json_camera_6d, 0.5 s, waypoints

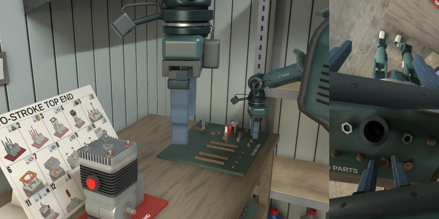R 352 97 1349, 1 96 29, 7 -29 95, 26. L 29 15 491, 0 96 29, 17 -29 94, 110. Base. Camera 516, 0 -96 -29
{"right": {"position": [0.352, 0.097, 1.349], "rotation": [-0.997, -0.017, 0.073, 0.075, -0.291, 0.954], "gripper": 0.026}, "left": {"position": [0.029, 0.015, 0.491], "rotation": [-0.986, -0.047, 0.159, 0.165, -0.289, 0.943], "gripper": 0.110}, "base": [0.000, 0.000, 0.000]}

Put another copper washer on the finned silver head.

{"right": {"position": [0.352, 0.097, 1.349], "rotation": [-0.997, -0.017, 0.073, 0.075, -0.291, 0.954], "gripper": 0.018}, "left": {"position": [0.029, 0.015, 0.491], "rotation": [-0.986, -0.046, 0.158, 0.165, -0.289, 0.943], "gripper": 0.110}, "base": [0.000, 0.000, 0.000]}
